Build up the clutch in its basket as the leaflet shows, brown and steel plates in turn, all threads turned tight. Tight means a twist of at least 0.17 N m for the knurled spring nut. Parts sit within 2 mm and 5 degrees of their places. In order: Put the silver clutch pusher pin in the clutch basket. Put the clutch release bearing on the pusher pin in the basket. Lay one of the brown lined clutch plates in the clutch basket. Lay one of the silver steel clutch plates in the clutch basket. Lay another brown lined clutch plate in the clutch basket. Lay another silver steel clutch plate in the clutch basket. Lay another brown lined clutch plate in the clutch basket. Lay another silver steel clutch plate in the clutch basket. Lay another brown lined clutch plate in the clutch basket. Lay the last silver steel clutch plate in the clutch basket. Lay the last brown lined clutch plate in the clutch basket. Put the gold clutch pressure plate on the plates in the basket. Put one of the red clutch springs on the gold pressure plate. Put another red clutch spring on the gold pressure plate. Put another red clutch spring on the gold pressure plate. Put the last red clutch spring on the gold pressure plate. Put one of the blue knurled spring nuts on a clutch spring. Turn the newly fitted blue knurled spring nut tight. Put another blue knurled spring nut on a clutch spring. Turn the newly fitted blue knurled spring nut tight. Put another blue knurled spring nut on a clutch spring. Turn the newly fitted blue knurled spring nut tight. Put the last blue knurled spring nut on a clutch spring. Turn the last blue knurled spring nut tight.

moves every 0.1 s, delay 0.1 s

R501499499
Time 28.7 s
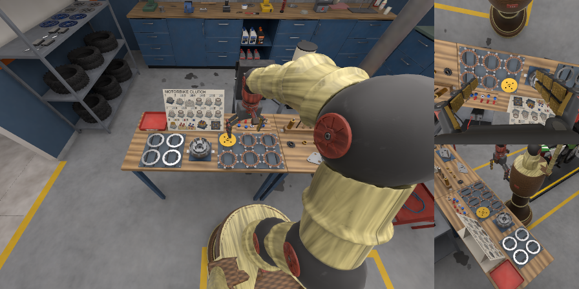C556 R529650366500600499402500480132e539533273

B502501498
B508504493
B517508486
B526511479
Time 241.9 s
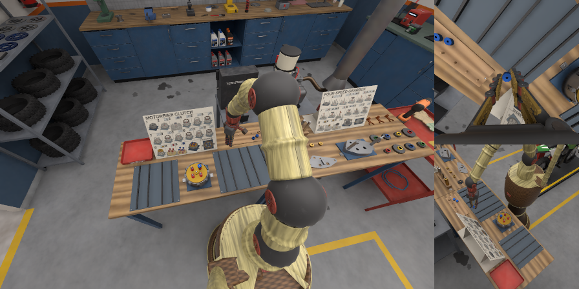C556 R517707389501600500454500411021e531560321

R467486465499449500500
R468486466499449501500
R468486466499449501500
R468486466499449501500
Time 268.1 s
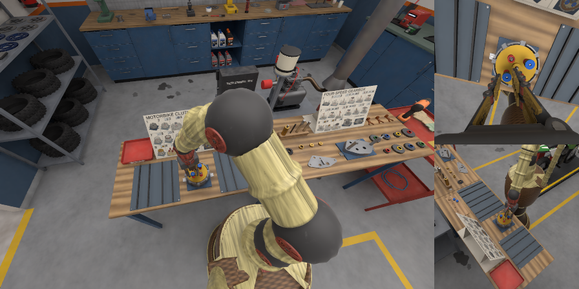C556 R464703337500600500588500547027e507550291

hold
hold
R501499500
hold
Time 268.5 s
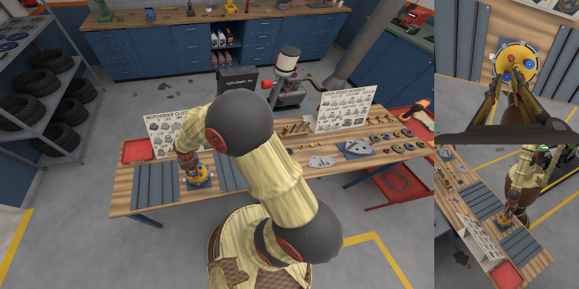C556 R464703337500600500588500547022e507550291

hold
hold
hold
R501499500500512501500
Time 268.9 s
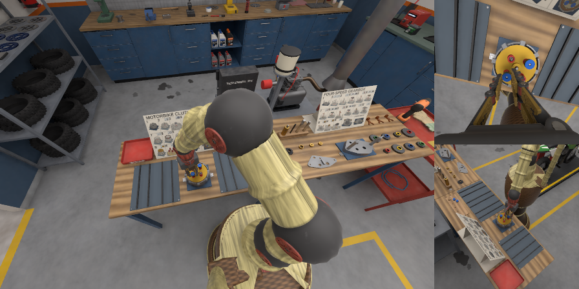C556 R464703337501600500588500547021e507550291

R501499500500534501500
R501499500500552501500
R501499500500558501500
R501499500500559501500
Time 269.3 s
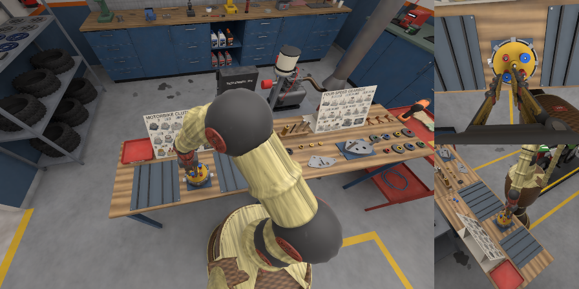C556 R464703337500600500600500508021e507550291

R501499500500559501500
R501499500500559501500
R501499500500558501500
R501499500500558501500
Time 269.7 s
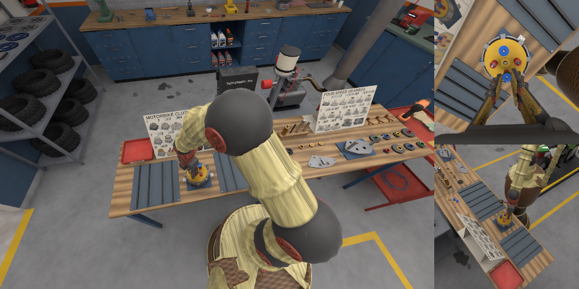C556 R464703337500600500572500431021e507550291

R501499499500558500500
R501499499500559500500
R501499499500559501500
R501499499500559501500
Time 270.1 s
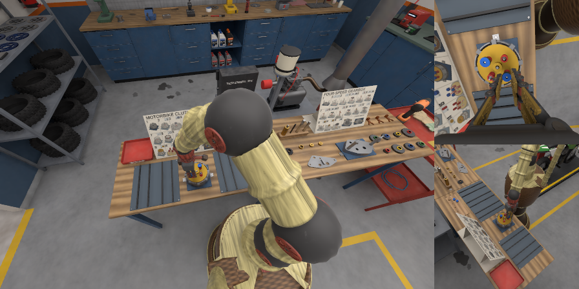C556 R464703337501600500498500400021e507550291

R501499499500558501500
R501499499500558501500
R501499499500558501500
R501499499499559501500
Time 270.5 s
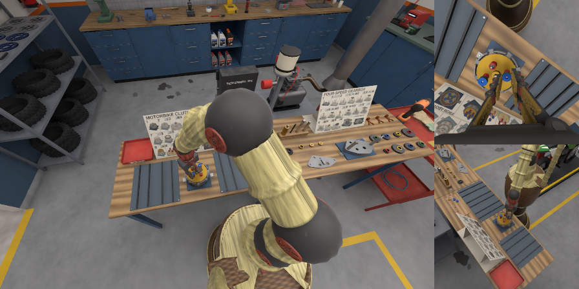C556 R464703337500600500425500434021e507550291

R501499499499559501500
R501499499500558501500
R501499499500558501500
R501499499500558501500
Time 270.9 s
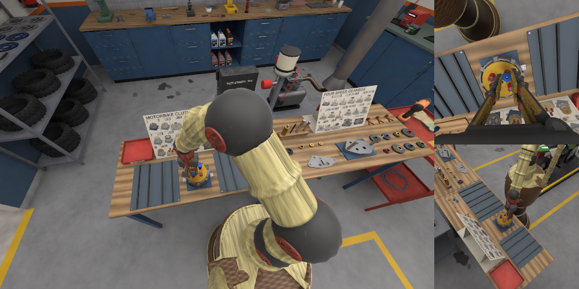C556 R464703337500600500401500512021e507550291

R500499499500559501500
R500499499500559500500
R500499499500558500500
R500499499500558501500
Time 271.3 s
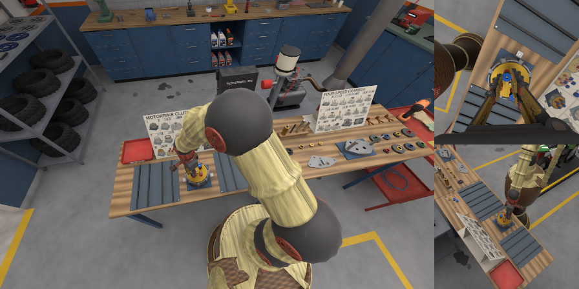C556 R464703337500600500442501582021e507550291

R500499499500558501500
R500499499500559501500
R500499499500559500500
R500499500500546500500
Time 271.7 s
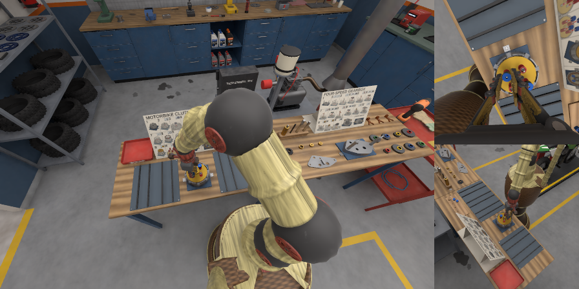C556 R464703337500600500522500598021e507550291

R500499500500523500500
hold
R501499499500501501500
hold
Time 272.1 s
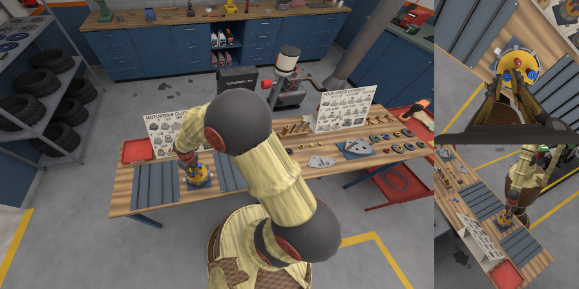C556 R464703337501600500559500580021e507550292

hold
hold
R500499499500499500510
R500499500500499500506
hold
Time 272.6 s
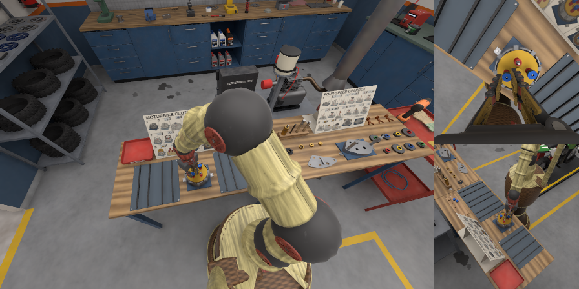C556 R464703337500600500560500580021e507550291

hold
hold
R501498499
R502498498500488500500
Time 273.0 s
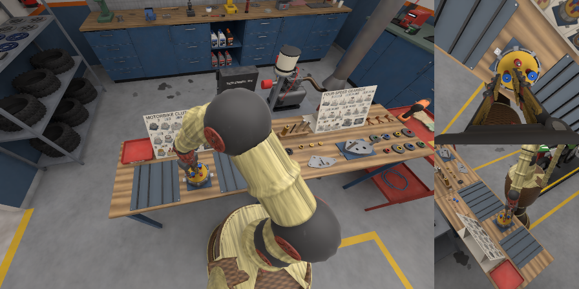C556 R464704337500600500559500580027e507550292

R502498498500468500500
R502498499500452500500
R502498500500446501500
R501498500500445501500
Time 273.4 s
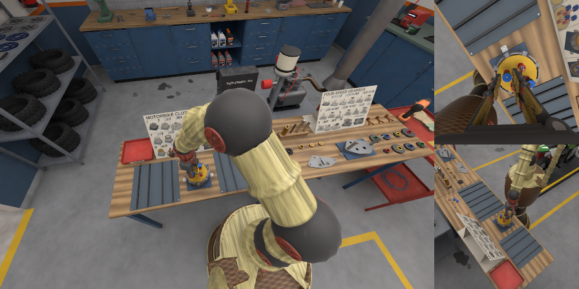C556 R464703337500600500515500599027e507550291

R502499499501445500500
R502498499501445500500
R501498499500445500500
R501498500500445500500
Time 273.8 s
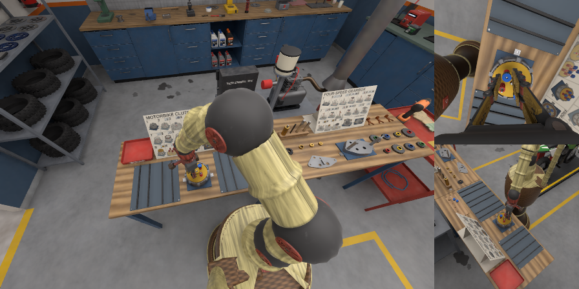C556 R465703337500600500441500580027e508550291

R501499500500445500500
R502499499500445500500
R501498499501445500500
R502498499501445500500
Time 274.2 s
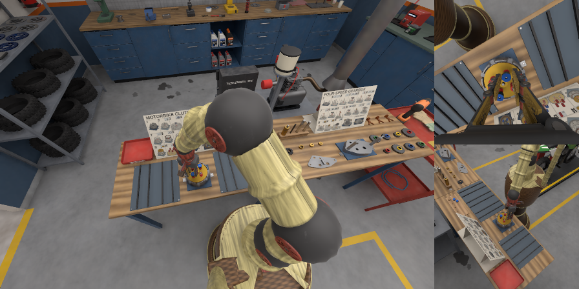C556 R464704337500600499401500515027e507550291

R501498499500445500500
R501499500500445500500
R501499500500445500500
R501498499501445500500
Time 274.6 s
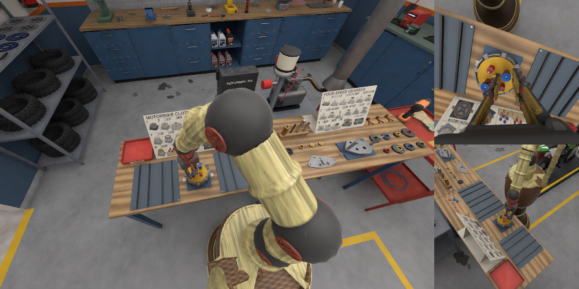C556 R464704337500600500420500440027e507550292

R501498499501445500500
R501498499501445500500
R501499499500445500500
R501498499500445500500
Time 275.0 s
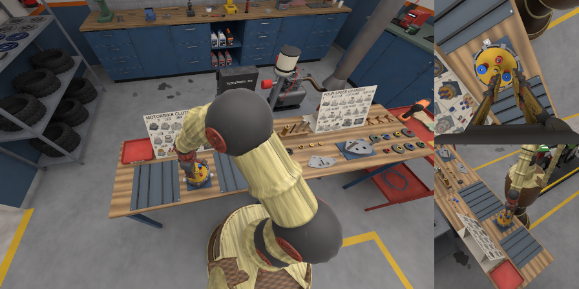C556 R464703337500600500486500401027e507550291

R501498500500445500500
R501498500501445500500
R501499499501446500500
R501498498501446500500
